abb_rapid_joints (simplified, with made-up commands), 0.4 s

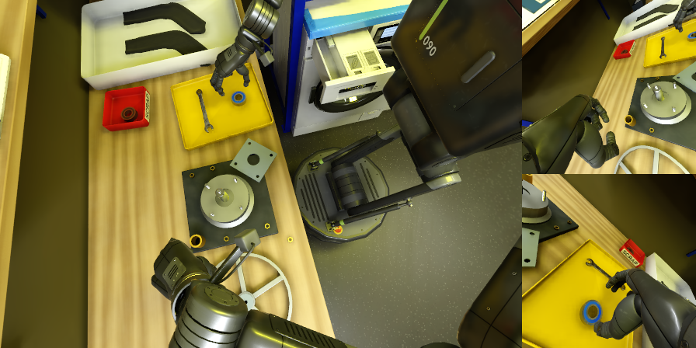R joints 54 70 -85 117 28 -48 66, 417 -295 74, 3 0 -100, 100 9 3, 65, tips 15 7 124, 24 87 126, 6 87 125, -10 40 66, -21 39 60. L joints 66 43 -59 84 78 -65 -13, 565 197 213, 0 1 -100, -70 72 0, 9, tips 17 -30 106, 18 -64 108, 6 -43 74, -10 -40 66, -21 -39 60. Torso joints 371. Base. Camera 412 222 710, -2 -31 -95, -97 23 -6
T_ROB_R: MoveAbsJ [53.7,70.4,-84.8,117.3,27.6,-47.8,66.0], v10, fine, tool0;
T_ROB_R: g_MoveTo 65.4;
T_ROB_R: Set_thumb [14.9,6.8,124.4];
T_ROB_R: Set_index [23.6,87.1,125.5];
T_ROB_R: Set_middle [6.4,87.3,125.0];
T_ROB_R: Set_ring [-9.7,39.9,66.1];
T_ROB_R: Set_little [-21.4,38.7,59.8];
T_ROB_L: MoveAbsJ [65.9,43.1,-59.4,83.9,78.2,-64.7,-12.6], v10, fine, tool0;
T_ROB_L: g_MoveTo 8.8;
T_ROB_L: Set_thumb [17.3,-30.1,106.3];
T_ROB_L: Set_index [17.8,-64.5,107.9];
T_ROB_L: Set_middle [6.3,-43.3,74.2];
T_ROB_L: Set_ring [-9.7,-39.9,66.3];
T_ROB_L: Set_little [-21.1,-39.0,59.7];
Set_torso [371.4];
Set_base [0.0,0.0,0.0];

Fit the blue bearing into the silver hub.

T_ROB_R: MoveAbsJ [51.6,70.5,-85.3,116.8,25.4,-45.9,67.2], v50, fine, tool0;
T_ROB_R: g_MoveTo 65.8;
T_ROB_R: Set_thumb [15.1,7.1,124.4];
T_ROB_R: Set_index [24.4,86.9,125.5];
T_ROB_R: Set_middle [7.0,87.2,125.2];
T_ROB_R: Set_ring [-9.7,39.8,66.1];
T_ROB_R: Set_little [-21.3,38.9,59.2];
T_ROB_L: MoveAbsJ [65.9,43.1,-59.4,84.0,78.2,-64.7,-12.6], v10, fine, tool0;
T_ROB_L: g_MoveTo 9.2;
T_ROB_L: Set_thumb [17.3,-29.9,106.3];
T_ROB_L: Set_index [17.5,-63.8,107.5];
T_ROB_L: Set_middle [6.3,-43.4,74.4];
T_ROB_L: Set_ring [-9.8,-40.3,65.9];
T_ROB_L: Set_little [-20.8,-39.1,59.7];
Set_base [0.0,-0.1,0.0];
